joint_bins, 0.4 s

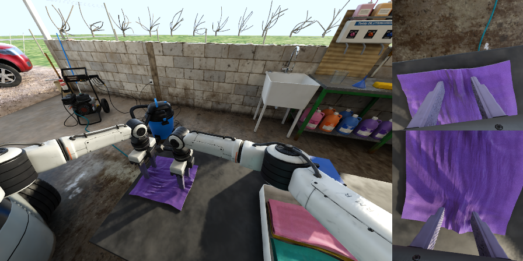R joints 74 -4 -90 58 75 -82 -11, 500 54 28, 0 0 -100, 96 -29 0, 54. L joints 76 33 -91 71 82 -78 -68, 552 226 28, -1 0 -100, 96 -29 -1, 54. Torso joints 395. Base. Head 0 37. Camera 157 0 578, 80 0 -61, 0 -100 0

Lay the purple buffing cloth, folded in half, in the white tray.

125 125 127 121 127 130 124 108 121 127 128 123 125 136 126 108 128 128 128 128 128 128
